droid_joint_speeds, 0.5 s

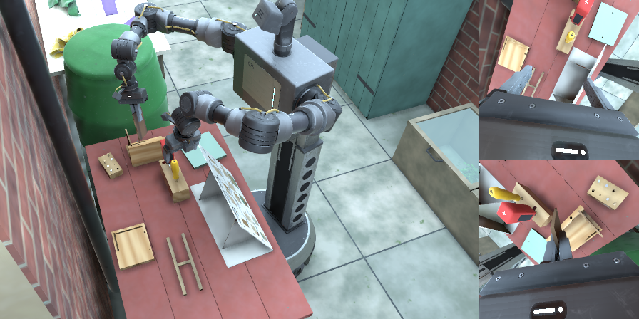R joints 90 59 -89 107 -73 12 97, 497 -325 256, 5 36 -93, 68 -70 -23, 4. L joints 116 15 -104 103 -61 23 -86, 499 32 378, 0 -26 -97, -100 0 0, 101. Torso joints 837. Base. Camera 990 997 1576, -40 -52 -75, -81 58 4

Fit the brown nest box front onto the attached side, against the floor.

[-0.08, -0.12, -0.43, -0.29, 0.03, -0.39, 1.16, 0.99, 0.00, 0.00, 0.00, 0.00, 0.00, 0.00, 0.00, 0.08, -0.001, 0.000, 0.000, 0.000]
